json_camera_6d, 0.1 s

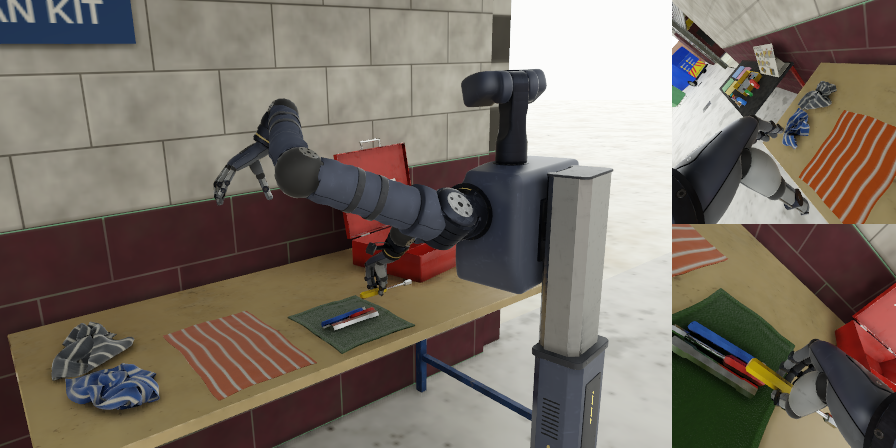R 123 198 1631, 5 97 26, -58 -18 79, 16, tips 15 30 124, 22 61 126, 4 61 125, -13 60 122, -28 58 109. L -223 -66 1323, 4 97 25, 98 -8 16, 96, tips 15 12 123, 21 -106 124, 4 -106 125, -13 -107 122, -28 -104 102. Base. Camera 697, -4 -97 -25
{"right": {"position": [0.123, 0.198, 1.631], "rotation": [-0.813, 0.188, -0.552, -0.581, -0.180, 0.794], "gripper": 0.016, "thumb": [0.015, 0.030, 0.124], "index": [0.022, 0.061, 0.126], "middle": [0.004, 0.061, 0.125], "ring": [-0.013, 0.060, 0.122], "little": [-0.028, 0.058, 0.109]}, "left": {"position": [-0.223, -0.066, 1.323], "rotation": [-0.180, -0.243, 0.953, 0.983, -0.082, 0.165], "gripper": 0.096, "thumb": [0.015, 0.012, 0.123], "index": [0.021, -0.106, 0.124], "middle": [0.004, -0.106, 0.125], "ring": [-0.013, -0.107, 0.122], "little": [-0.028, -0.104, 0.102]}, "base": [0.000, 0.000, 0.000]}

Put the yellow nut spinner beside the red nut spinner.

{"right": {"position": [0.081, 0.205, 1.607], "rotation": [-0.802, 0.182, -0.568, -0.596, -0.178, 0.783], "gripper": 0.002, "thumb": [0.015, 0.049, 0.118], "index": [0.021, 0.050, 0.122], "middle": [0.004, 0.056, 0.123], "ring": [-0.012, 0.057, 0.121], "little": [-0.028, 0.058, 0.109]}, "left": {"position": [-0.222, -0.065, 1.323], "rotation": [-0.180, -0.243, 0.953, 0.983, -0.083, 0.165], "gripper": 0.096, "thumb": [0.015, 0.012, 0.123], "index": [0.021, -0.106, 0.124], "middle": [0.004, -0.106, 0.125], "ring": [-0.013, -0.107, 0.122], "little": [-0.028, -0.104, 0.102]}, "base": [0.000, 0.000, 0.000]}
